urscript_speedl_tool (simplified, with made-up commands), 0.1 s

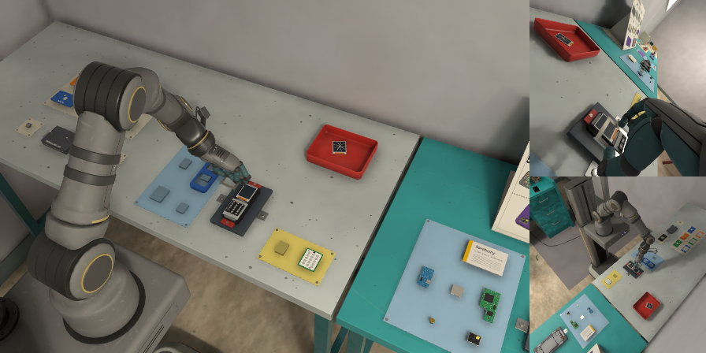R -136 900 742, 2 100 3, 87 0 -49, 22, tips 14 15 91, 14 62 92, 5 38 53. Base. Camera 962, -5 77 64, 100 7 0

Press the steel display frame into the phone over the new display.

speedl(in_tool([0.004, 0.054, 0.068, 0.02, 0.04, 0.00]), a=5)
rq_move(233)
set_thumb([0.000, 0.000, 0.000])
set_index([0.000, 0.000, 0.000])
set_middle([0.000, 0.000, 0.000])
set_base([0.000, 0.000, 0.00])
